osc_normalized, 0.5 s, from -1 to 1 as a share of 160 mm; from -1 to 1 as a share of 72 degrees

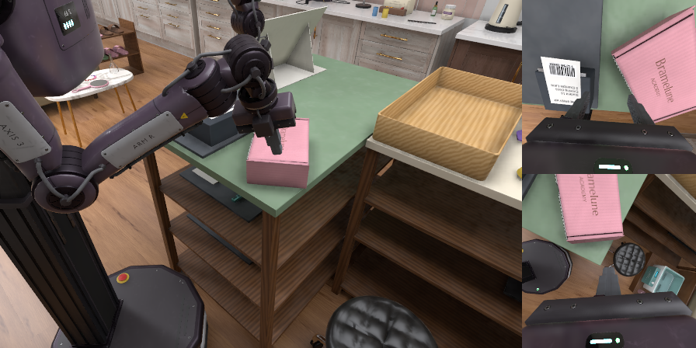R 489 -56 172, 29 20 -94, 95 -21 25, 0. L 423 228 142, -8 -9 -99, 71 -71 1, 69. Base. Camera 417 -625 544, 6 79 -61, 100 -6 1

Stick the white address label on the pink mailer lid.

[0.000, 0.000, 0.000, 0.000, 0.000, 0.000, 1.00, -0.131, 0.348, 0.126, -0.199, -0.011, -0.690, 0.16, 0.000, 0.000, 0.000]
